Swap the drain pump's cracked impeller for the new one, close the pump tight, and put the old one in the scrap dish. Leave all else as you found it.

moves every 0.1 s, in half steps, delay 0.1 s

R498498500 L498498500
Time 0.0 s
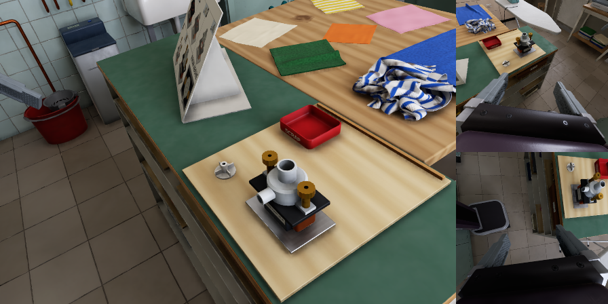C541 R457566261500587549579471553094e409466237 L413560346582556485477508403094e344470325

B504501500
B513503500
B525506500
R505502507 L505504507 B538510500
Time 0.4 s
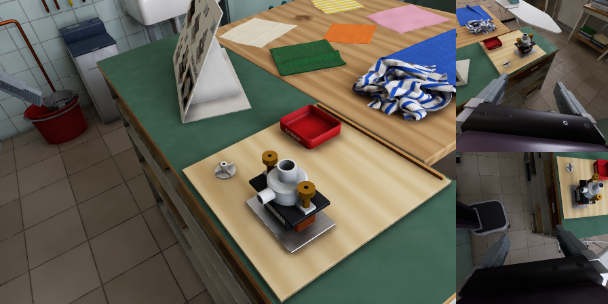C541 R458565263500587549579470553094e410466239 L414560348582556485477509403094e345469327

B549513500
B556514500
B560515500
B562516499
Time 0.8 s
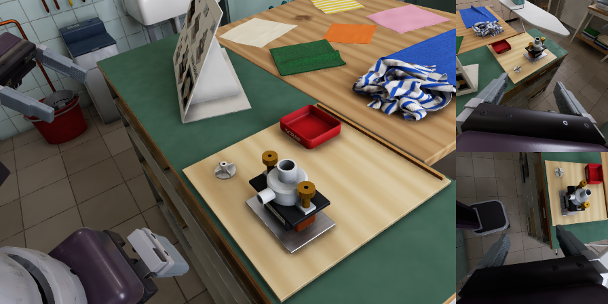C541 R472566282499587548579471553094e422466255 L428561367582556485477508403094e357470343

B561516499
B557514500
B549512500
B539510500
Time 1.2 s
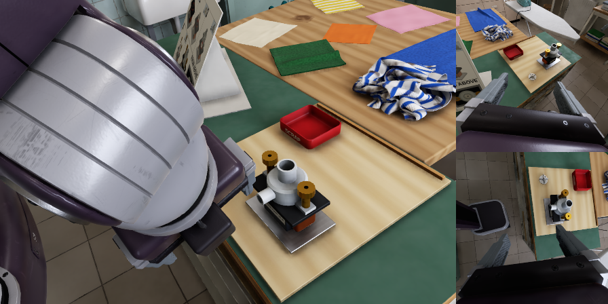C541 R487566303500588548579471553094e437466276 L443561388581556485477508403094e372470364

B528507500
B515504500
hold
hold
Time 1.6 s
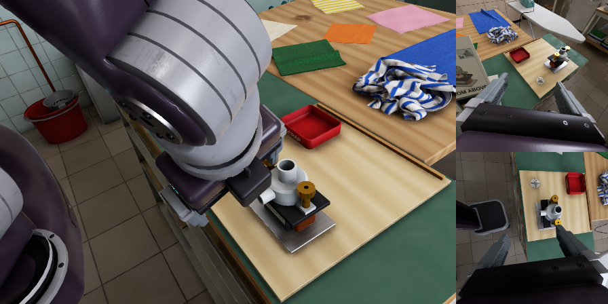C541 R493566311499588548579471553094e444466287 L449561396581556485476508403094e379469374

hold
hold
hold
hold
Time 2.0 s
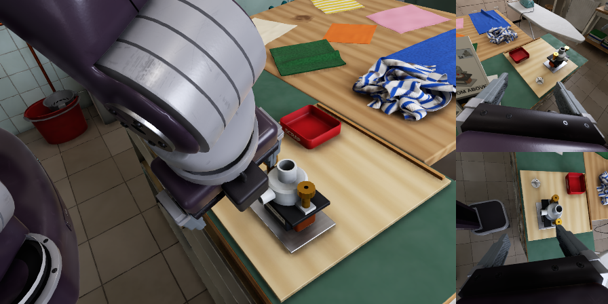C541 R493566310500587549579471553094e445466287 L449560395582556485476508403094e380470375

hold
hold
R504502522491518510460
R514508548483540519460
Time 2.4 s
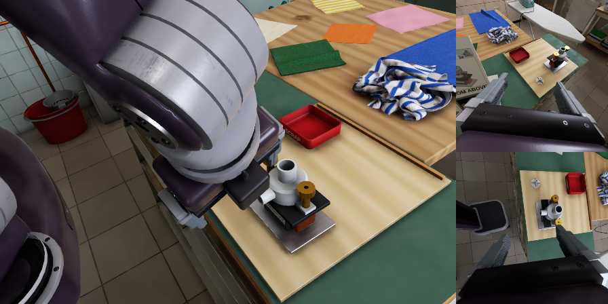C541 R493566311500588548580472552091e445466287 L449560395582556485476508403094e380470375

R523514575474560525460
R525518591468574528481
R529520599468582526500
R529522601467586522500
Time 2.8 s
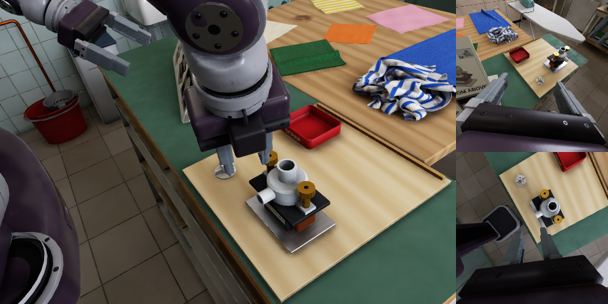C541 R498569327499596529599496514035e449467293 L449560395582556485477508403094e380470374

R529528601468588515500
R527534599469586509500
R521538580474570504500
R513540555482548499500
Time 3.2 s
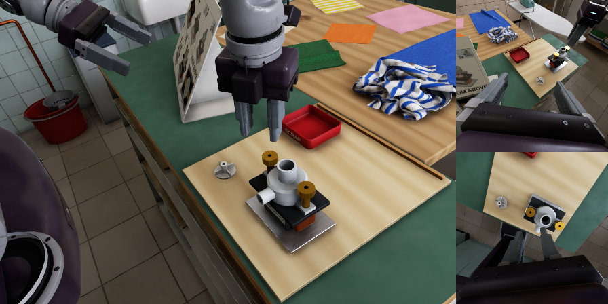C541 R504576348499600506589503454035e460473310 L449560396582556485477508403094e380469374

R507534527491524497500
R501524508500508498500
R498518498502502500500
R497514496
